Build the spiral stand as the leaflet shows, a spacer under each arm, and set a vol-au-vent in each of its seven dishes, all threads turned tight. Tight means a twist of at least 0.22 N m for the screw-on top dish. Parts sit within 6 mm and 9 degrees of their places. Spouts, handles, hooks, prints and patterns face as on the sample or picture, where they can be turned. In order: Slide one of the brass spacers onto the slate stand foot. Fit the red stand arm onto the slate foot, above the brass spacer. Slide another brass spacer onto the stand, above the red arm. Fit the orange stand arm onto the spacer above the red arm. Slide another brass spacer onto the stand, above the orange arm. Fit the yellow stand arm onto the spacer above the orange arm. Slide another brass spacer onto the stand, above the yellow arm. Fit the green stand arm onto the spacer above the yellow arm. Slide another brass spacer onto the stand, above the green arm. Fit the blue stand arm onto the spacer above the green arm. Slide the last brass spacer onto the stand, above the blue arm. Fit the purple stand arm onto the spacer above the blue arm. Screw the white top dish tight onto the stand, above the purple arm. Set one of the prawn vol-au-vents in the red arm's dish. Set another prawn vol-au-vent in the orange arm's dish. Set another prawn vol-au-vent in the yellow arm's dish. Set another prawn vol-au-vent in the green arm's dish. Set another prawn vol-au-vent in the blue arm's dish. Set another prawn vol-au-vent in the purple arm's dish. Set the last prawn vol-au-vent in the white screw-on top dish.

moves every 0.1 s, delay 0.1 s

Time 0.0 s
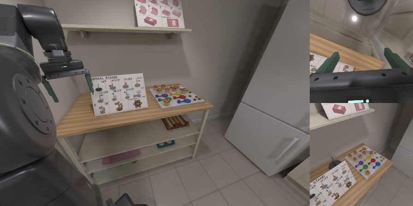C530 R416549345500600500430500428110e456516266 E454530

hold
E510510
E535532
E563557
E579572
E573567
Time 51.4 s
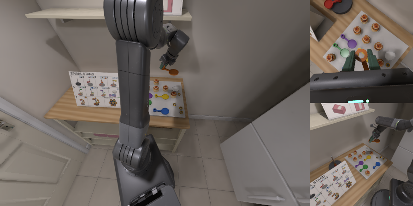C550 R509605419468586539577500563028e485516321 E476550

B522540500
B525546500
B527551500
B529554500
B531557500
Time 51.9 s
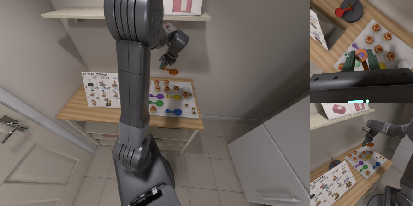C550 R509605419468586539577500563028e485517321 E476550

B532559500
B533560500
B533560501
B532559501
B530556500
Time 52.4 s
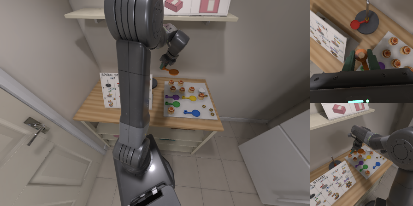C550 R510605419468587539577500563028e486517321 E476550

B528552499
B526547500
B523542500
B520537500
B516530500
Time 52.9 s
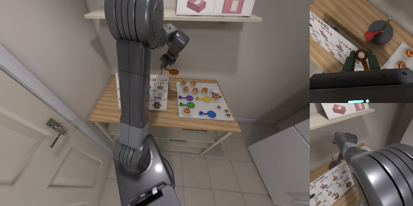C550 R510605419468587539578500563028e488517321 E476550

B512523500
B508515500
B504507500
hold
hold
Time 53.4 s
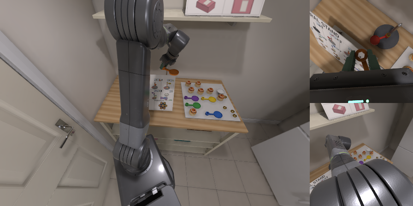C550 R510605419468587539578500563028e485517321 E476550

hold
hold
R499486499
R500471499500501500500
R503461499500502500500
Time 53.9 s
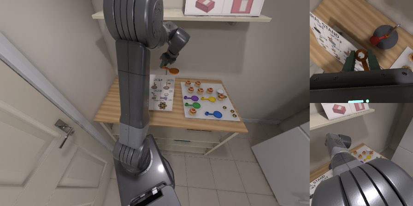C550 R510599419469586539578500563028e485516319 E476550

R507461501500504500500
R516477504500506500500
R524499506500508500500
R531520508500510500500
R535533509500510500500
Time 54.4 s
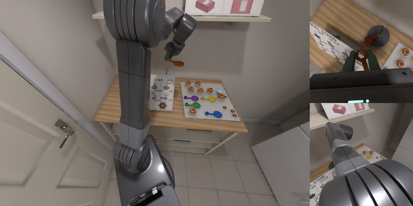C550 R521592422474587543585500552028e488517321 E476550

R536539510500510500500
R536540510500511499500
R534540509501511499500
R533539510501511499500
R527537517500511499500
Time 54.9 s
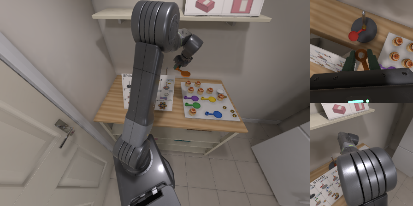C550 R540615429483586547594500534028e498525334 E476550

R517534526500510500500
R499525536500508500500
R483515542500507499500
R473507544500505499500
R469502544501503500500
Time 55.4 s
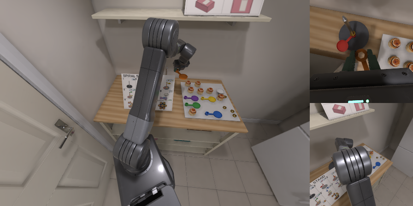C550 R539627449490587548598500520028e499536349 E476550

R469501543501503500500
R470501541501503500500
R475500533501502500500
R482499523500502500500
R491499511
